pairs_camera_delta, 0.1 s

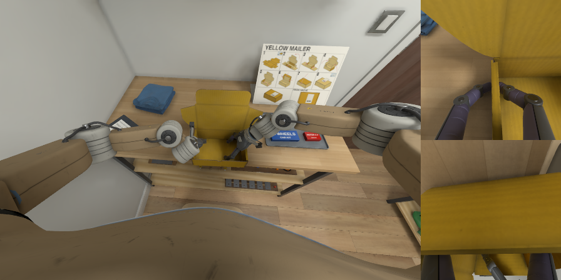R 81 42 664, -48 39 79, -21 82 -53, 68, tips 0 -43 146, 0 42 146. L -76 -2 679, 1 -14 99, 100 3 -1, 3, tips 0 17 143, 0 -3 145. Base. Head 5 57. Camera 601, 0 -54 -84

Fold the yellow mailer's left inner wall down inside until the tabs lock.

R: position x=+1 y=+6 z=+7 rotation rx=+0.4 ry=+0.4 rz=-0.4 grip=+5 thumb thumb_x=+0 thumb_y=-2 thumb_z=+1 index index_x=+0 index_y=+2 index_z=+1 | L: position x=+4 y=-1 z=-3 rotation rx=+0.0 ry=+0.5 rz=+0.0 grip=-3 thumb thumb_x=+0 thumb_y=-21 thumb_z=-11 index index_x=+0 index_y=+40 index_z=-33 | base forward=+0 left=+0 turn_left=+0.0
